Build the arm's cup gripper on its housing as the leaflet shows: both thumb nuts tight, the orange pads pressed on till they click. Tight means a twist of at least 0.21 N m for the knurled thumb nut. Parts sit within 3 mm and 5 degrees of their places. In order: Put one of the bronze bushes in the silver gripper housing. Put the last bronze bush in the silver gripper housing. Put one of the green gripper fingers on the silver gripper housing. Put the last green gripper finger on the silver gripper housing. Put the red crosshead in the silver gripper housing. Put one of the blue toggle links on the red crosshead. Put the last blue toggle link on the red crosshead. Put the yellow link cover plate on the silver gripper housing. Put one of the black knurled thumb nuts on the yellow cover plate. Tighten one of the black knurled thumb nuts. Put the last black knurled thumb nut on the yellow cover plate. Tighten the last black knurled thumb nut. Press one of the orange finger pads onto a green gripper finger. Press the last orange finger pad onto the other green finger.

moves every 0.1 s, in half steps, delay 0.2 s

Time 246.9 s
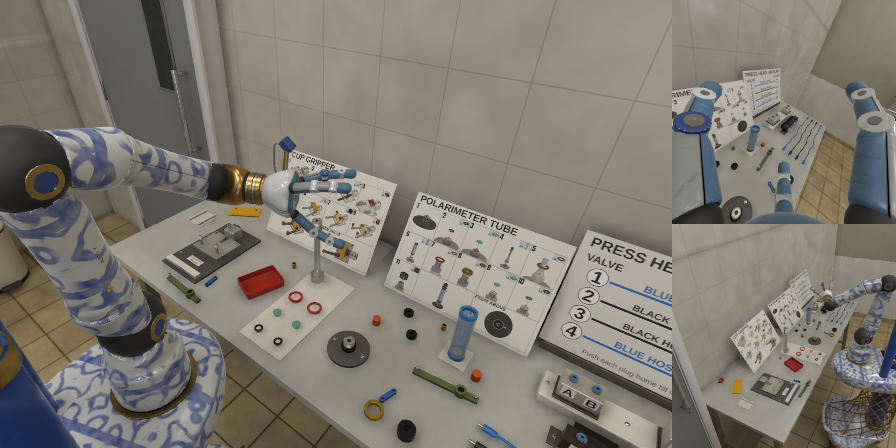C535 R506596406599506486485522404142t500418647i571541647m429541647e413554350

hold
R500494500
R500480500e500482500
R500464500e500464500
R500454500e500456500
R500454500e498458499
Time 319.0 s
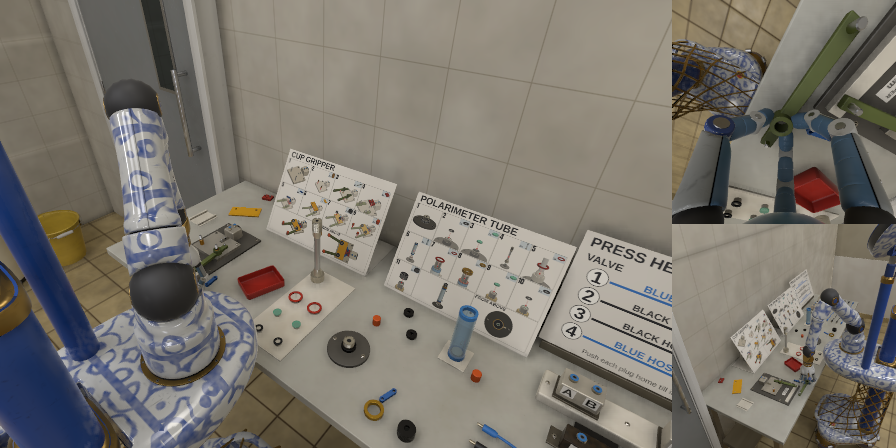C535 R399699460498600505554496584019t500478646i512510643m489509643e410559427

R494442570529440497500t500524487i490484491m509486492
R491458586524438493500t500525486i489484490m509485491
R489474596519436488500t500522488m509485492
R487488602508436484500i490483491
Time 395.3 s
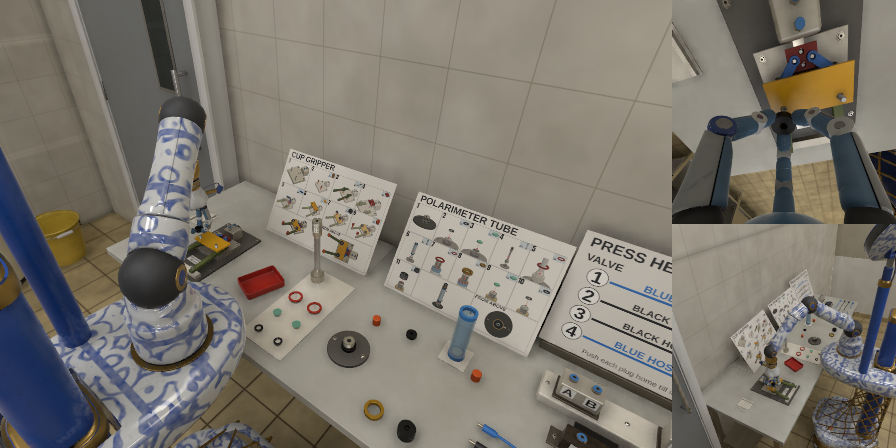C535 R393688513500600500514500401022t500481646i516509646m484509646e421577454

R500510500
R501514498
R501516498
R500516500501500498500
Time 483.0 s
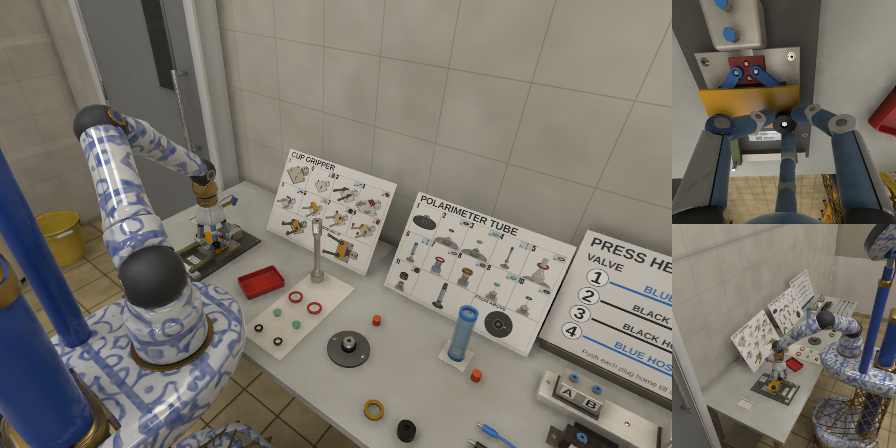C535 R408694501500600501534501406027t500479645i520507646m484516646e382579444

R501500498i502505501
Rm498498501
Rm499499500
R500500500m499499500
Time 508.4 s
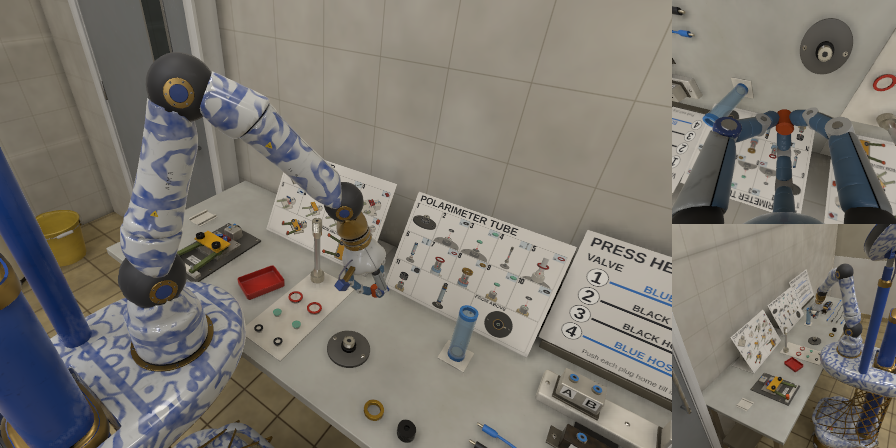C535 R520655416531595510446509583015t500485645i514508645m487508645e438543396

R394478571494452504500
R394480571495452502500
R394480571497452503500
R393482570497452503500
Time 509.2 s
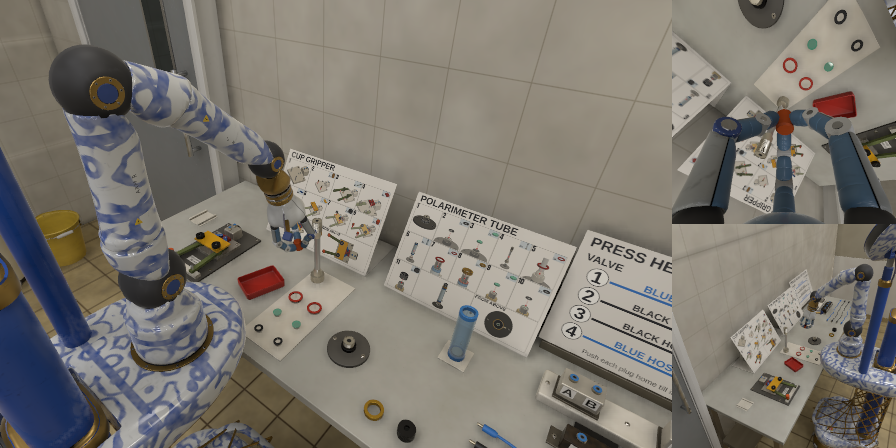C535 R478647444520596520407513534015t500485645i514508645m487508645e422540382

R389496567501456504500
R389502567501458504500
R390508565503458503500
R389514563503460503500
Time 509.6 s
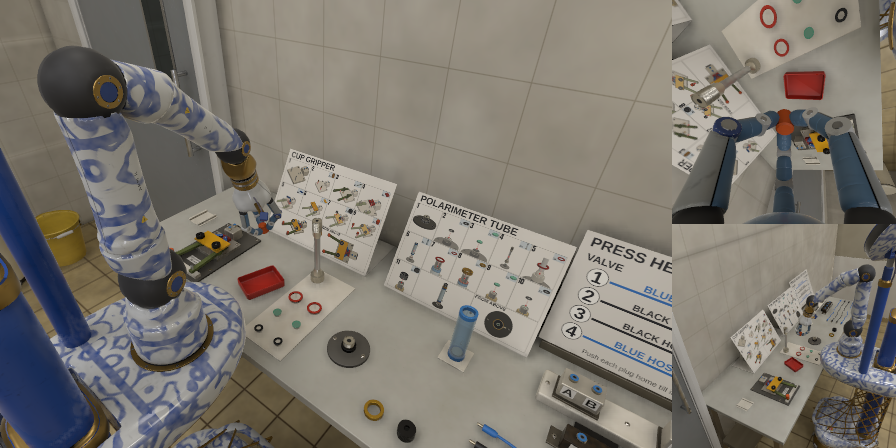C535 R454646458513596524401513502015t500485645i514508645m487508645e420540381

R388524558503464503500m523486485
R392540549502470505500
R397554540502476507500
R407572529499484508500
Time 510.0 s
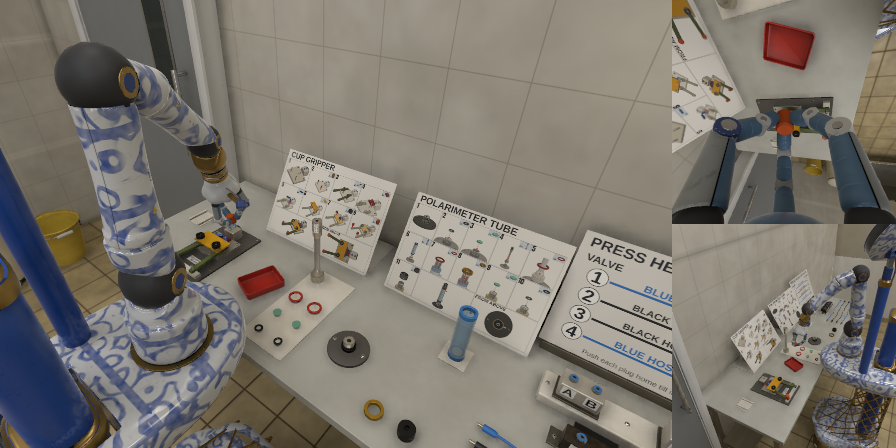C535 R430649471505596528404512474015t500485645i514508645m487508645e421540390

R415588519496490511500
R425600510489494513500
R435606503485496514500
R447604500485496514500
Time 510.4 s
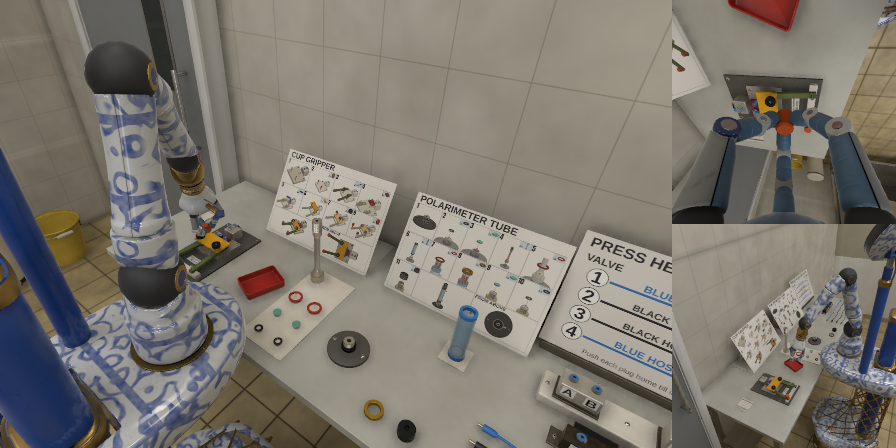C535 R408667478495597525408505462015t500485645i514507645m487507645e420545414

R458592500485496512500
R473570499488498509500
R484548498
R494524498499500504500
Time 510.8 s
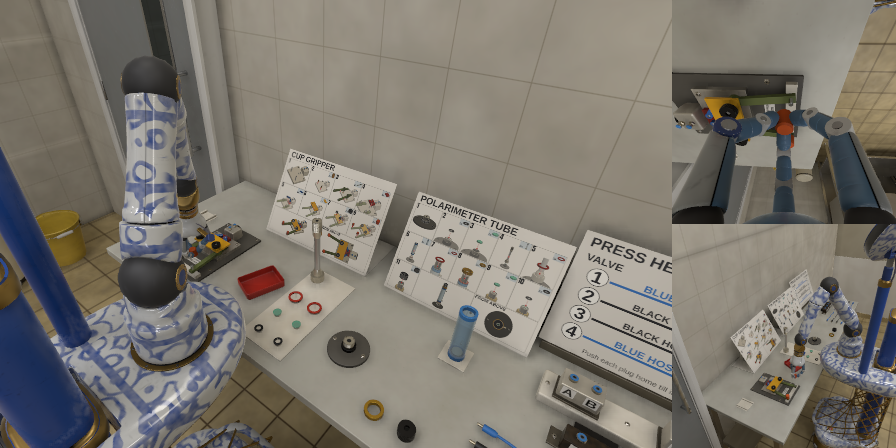C535 R398685478487598514409494460015t500485645i514507645m487507645e421554430

R498508499499500502500
hold
hold
hold
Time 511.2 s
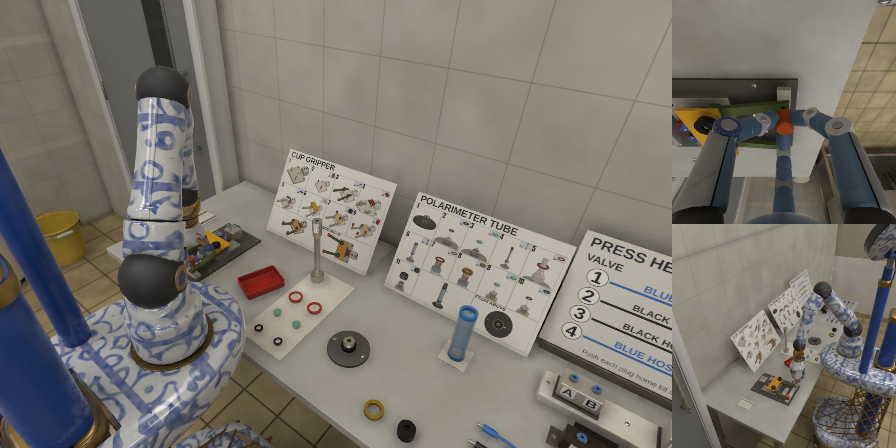C535 R396692478485598511409491460015t500485645i514508645m487507645e422558437

R500500500
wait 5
R499500502502500501500
R497502501
R497504503504500501500
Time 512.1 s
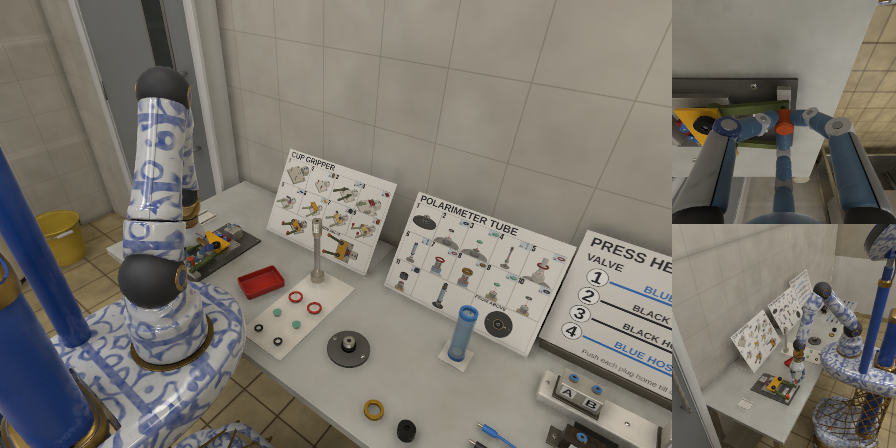C535 R396692478485598512409491460015t500485646i514508645m486507645e422559437

R497506503506500502500
R497510503
R497512501501500503500
R497512501t501521487i474484480m523487485
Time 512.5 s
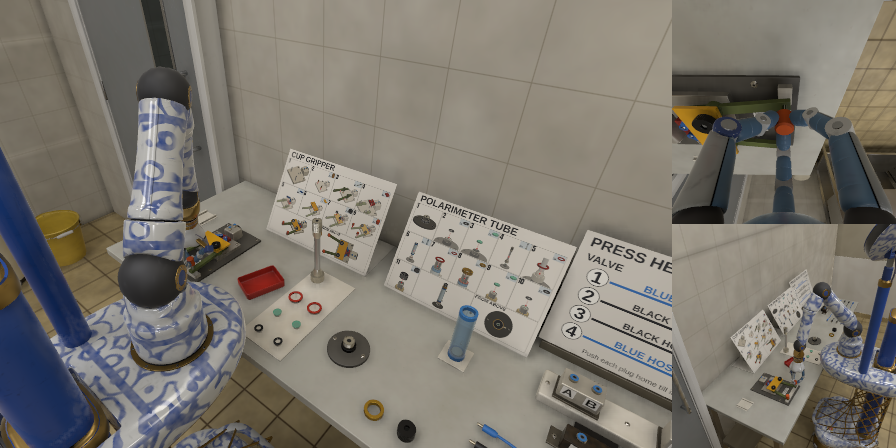C535 R395693479484598515409491460015t500485646i514508645m486507645e422559438

R500510500502500501500
hold
R501504498
hold
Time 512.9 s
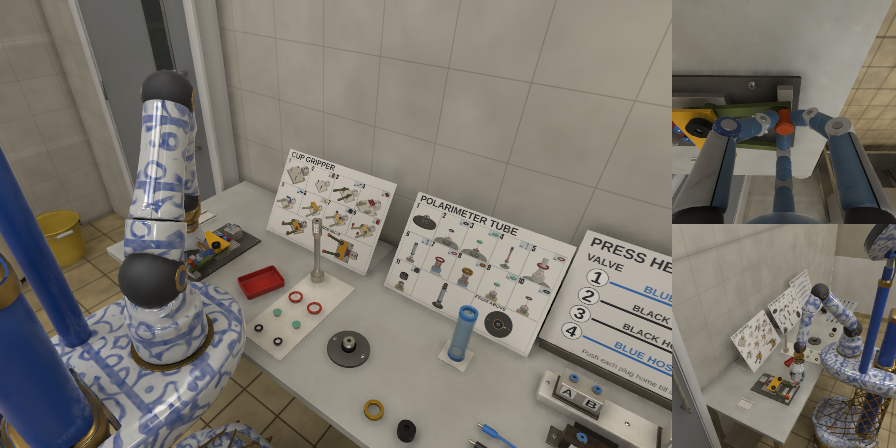C535 R395696479483597515409490459015t500485645i514508645m486507645e422561440

hold
hold
R500502500
R500504500
R500508500
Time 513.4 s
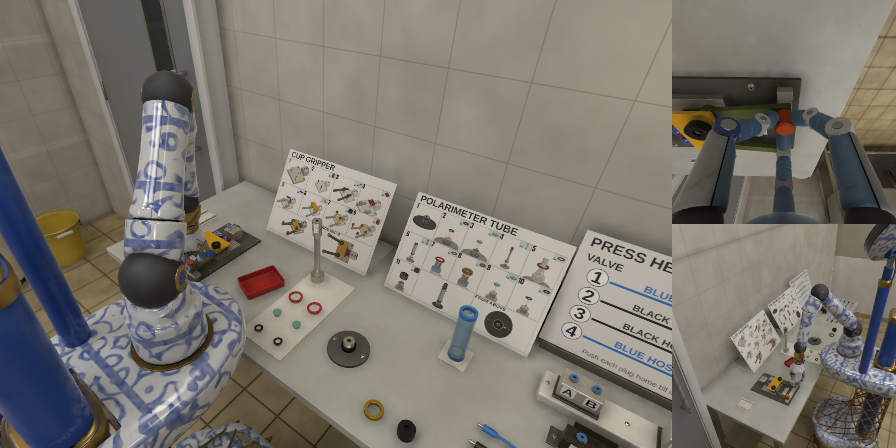C535 R395696479483597515409490459015t500485645i514508645m486507645e422561440

R500512500
R500514500
R500516500
R500518500
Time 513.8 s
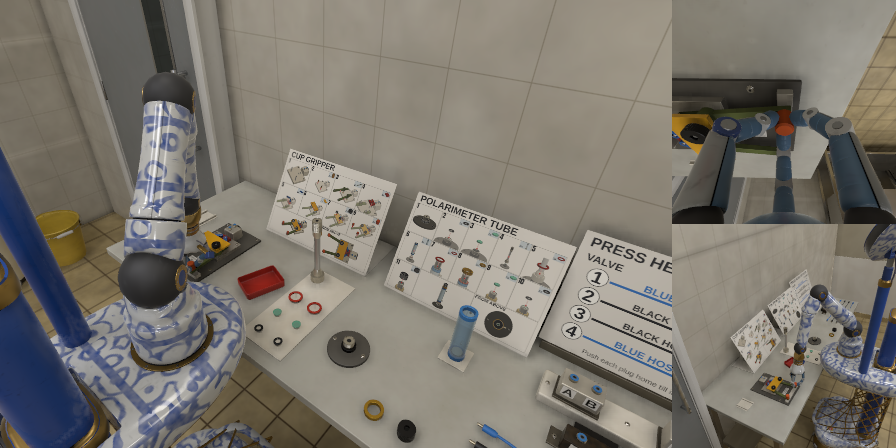C535 R395698479483597515409490459015t500485645i514508645m486507645e422562441

R500518500t501520488i476483481
Rt500520489i476485483m526486482
hold
hold
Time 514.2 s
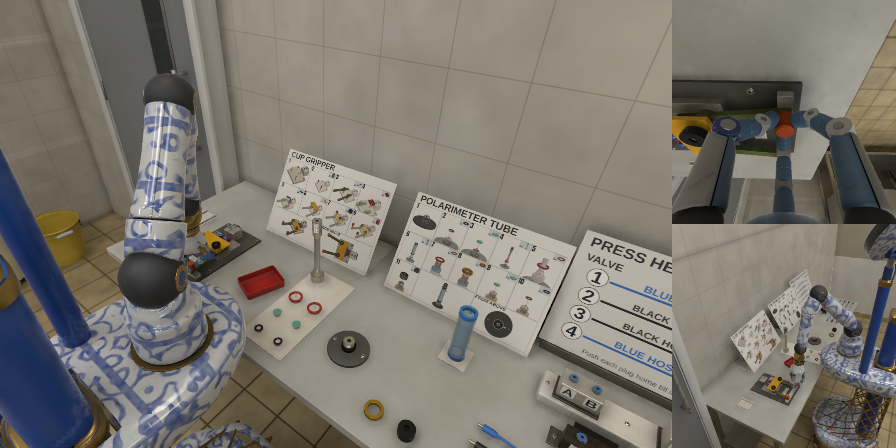C535 R395699479483597516409490459015t500486644i513508644m486508645e422563442

R500514500
R500510500
R501506498
R501502498
R503498499
R503494497
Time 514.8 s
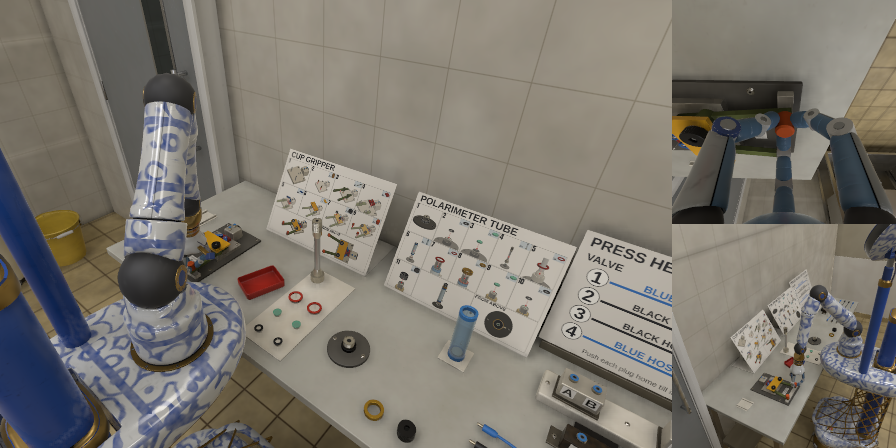C535 R395698479483597516409491459015t500486644i513509644m486508645e422563441

R501492496
R501492498
hold
hold
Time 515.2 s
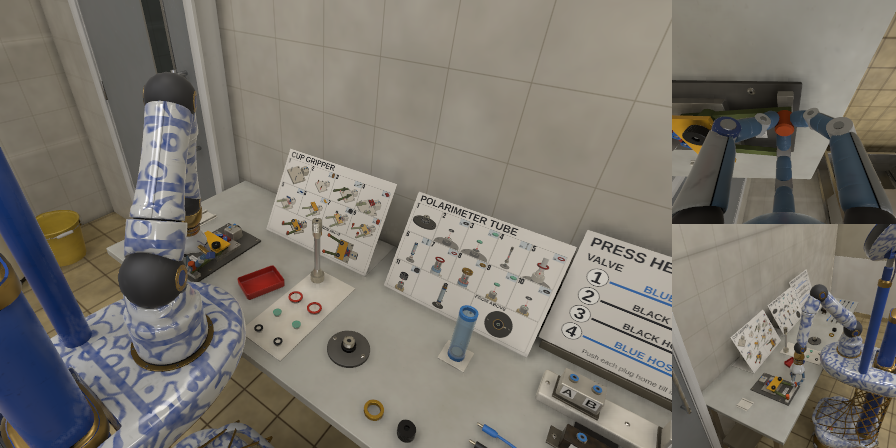C535 R396698478483597515409490459015t500485645i514508644m486508645e422562441

R501498498t500511495i486493493m514492493
R501502498t500501500i499500500m501500500
Rt500499500i501500500m499500500
Rt500498500i501500500m499501500
R500500500t500498499i501500499m499501499
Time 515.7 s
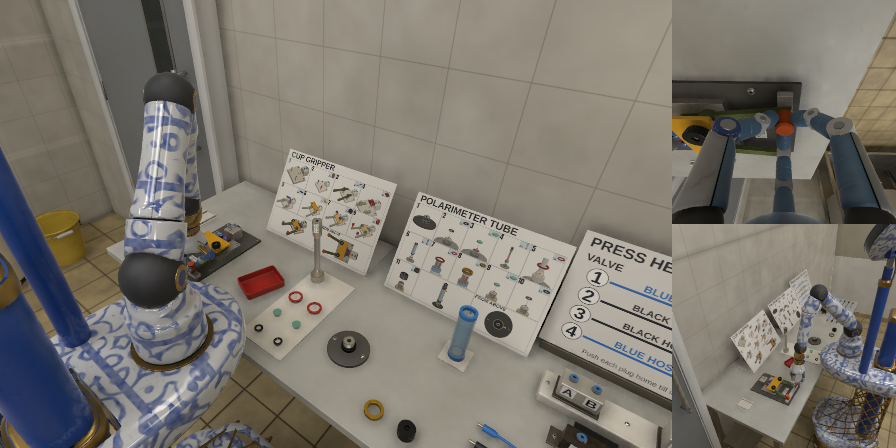C535 R396698478483597515409490459018t500484646i515509645m485508646e422562441

Rt500498499i502501499m498501499
Rt500492500i507504500m493504500
Rt500492501i508505501
Ri506503502
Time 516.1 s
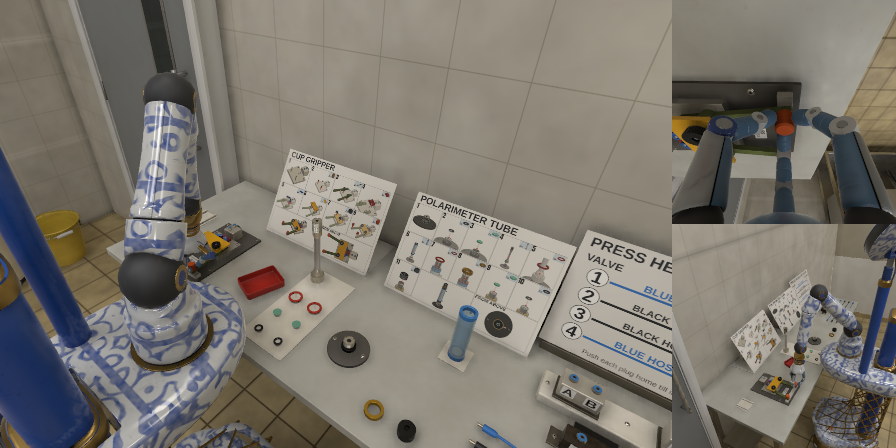C535 R396698478483597515409490459025t500480645i518510645m482510645e422562441

Rt500497501m497502501
R500494500t500493501i505503501m494504501
R500488500t500488500i510506500m489506500
R500476500501498498500t500484500i513508500m487508500
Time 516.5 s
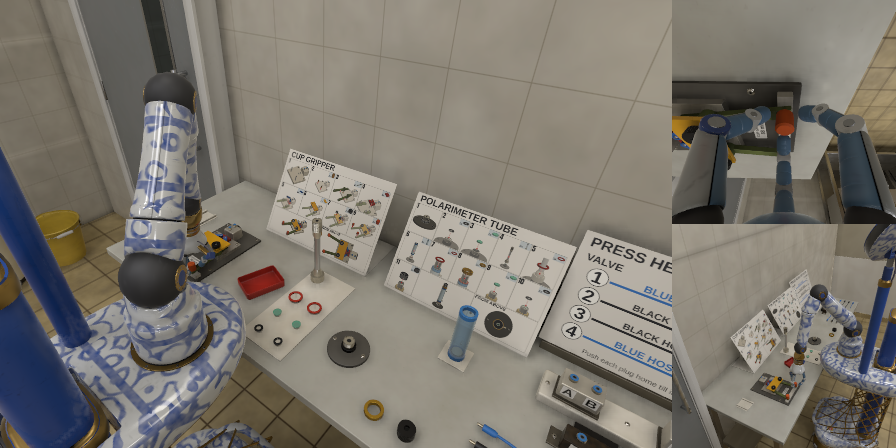C535 R396698478483597515409490459038t500474646i524514646m477513646e422562441

R500462500501494498500
R500454500504488495500m494504500
R500450500507480492500
R498450499508474488500
